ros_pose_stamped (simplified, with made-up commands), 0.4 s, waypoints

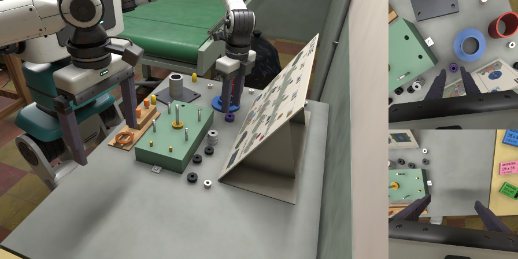R 439 -242 187, 0 0 -100, 0 -100 0, 128. L 506 193 56, -1 0 -100, 20 98 -1, 42. Base. Camera 836 -555 577, -42 68 -61, 84 54 2
right_pose: {position: {x: 0.4393, y: -0.2416, z: 0.1868}, orientation: {x: -1.000, y: 0.000, z: 0.000, w: 0.000}}
right_gripper: {position: 0.1280}
left_pose: {position: {x: 0.5055, y: 0.1928, z: 0.0561}, orientation: {x: -0.099, y: -0.995, z: 0.002, w: 0.006}}
left_gripper: {position: 0.0417}
base: {forward: 0.0000, left: 0.0000, turn_left: 0.000}

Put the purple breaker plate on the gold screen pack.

right_pose: {position: {x: 0.4393, y: -0.2417, z: 0.1869}, orientation: {x: -1.000, y: 0.000, z: 0.000, w: 0.000}}
left_pose: {position: {x: 0.5062, y: 0.1927, z: 0.0160}, orientation: {x: -0.103, y: -0.995, z: 0.002, w: 0.000}}
base: {forward: -0.0001, left: 0.0000, turn_left: 0.000}
